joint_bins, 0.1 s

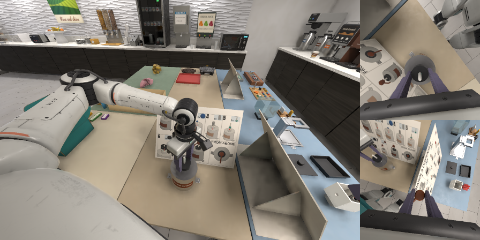R joints 125 63 -94 125 -71 89 34, 386 -216 360, 26 15 -95, 50 -87 0, 32. L joints 91 44 -99 119 -93 82 153, 384 162 141, 0 0 -100, -98 19 0, 55. Torso joints 396. Base. Head 30 40. Camera 144 43 595, 66 38 -64, 50 -87 0

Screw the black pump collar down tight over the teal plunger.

128 128 128 128 128 128 128 45 127 130 128 129 127 127 86 89 128 128 128 128 128 128
